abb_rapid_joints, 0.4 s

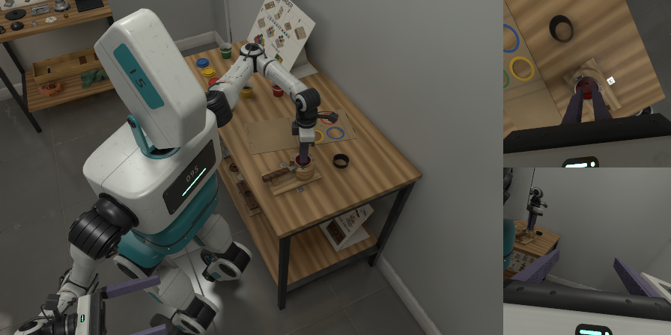R joints -25 10 78 141 -49 95 -60, 241 -281 280, 66 75 -7, 73 -62 29, 128. L joints 108 104 -107 132 -93 92 59, 274 418 96, 1 -1 -100, 51 -86 1, 19. Torso joints 300. Base. Camera 602 -416 1104, -35 53 -77, 86 51 -4
T_ROB_R: MoveAbsJ [-25.5,10.2,78.0,140.6,-49.3,94.6,-60.0], vmax, fine, tool0;
T_ROB_R: g_MoveTo 128.0;
T_ROB_L: MoveAbsJ [107.6,103.6,-107.4,131.8,-93.1,92.0,59.3], vmax, fine, tool0;
T_ROB_L: g_MoveTo 19.4;
Set_torso [300.0];
Set_base [0.0,0.0,0.0];

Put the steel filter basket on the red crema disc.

T_ROB_L: MoveAbsJ [109.5,103.0,-102.1,131.7,-88.4,97.7,59.8], vmax, fine, tool0;
Set_base [-0.1,0.0,0.0];
